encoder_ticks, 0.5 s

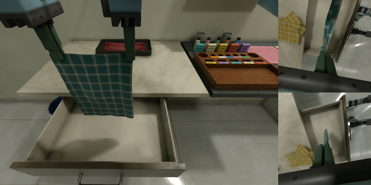R joints 148 5 -80 73 110 -108 -16, 493 20 1068, 0 0 -100, -100 0 0, 4. L joints 155 38 -92 94 -63 106 -31, 494 194 1066, 0 0 -100, -100 0 0, 3. Torso joints 299. Base. Head 0 45. Camera 228 0 1202, 71 0 -71, 0 -100 0
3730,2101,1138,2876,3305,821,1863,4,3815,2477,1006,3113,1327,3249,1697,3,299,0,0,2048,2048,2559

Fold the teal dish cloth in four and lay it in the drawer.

3717,2164,1150,2989,3317,829,1914,5,3812,2465,1015,3168,1342,3225,1762,3,299,0,0,2048,2048,2559
